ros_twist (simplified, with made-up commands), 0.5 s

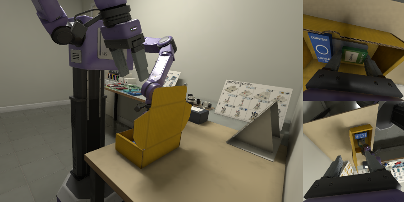R 560 -276 1070, 4 42 -90, -100 10 0, 70. L 516 -61 783, 26 -2 -97, 9 100 0, 67. Base. Camera 857 -580 1106, -58 78 -25, 78 62 9

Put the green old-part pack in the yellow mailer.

right_twist: {linear: {x: 0.003, y: 0.017, z: 0.000}, angular: {x: 0.00, y: 0.00, z: 0.00}}
right_gripper: {position: 0.070}
left_twist: {linear: {x: -0.001, y: 0.000, z: 0.000}, angular: {x: 0.00, y: 0.00, z: 0.00}}
left_gripper: {position: 0.082}
cmd_vel: {linear: {x: 0.000, y: 0.000}, angular: {z: 0.000}}
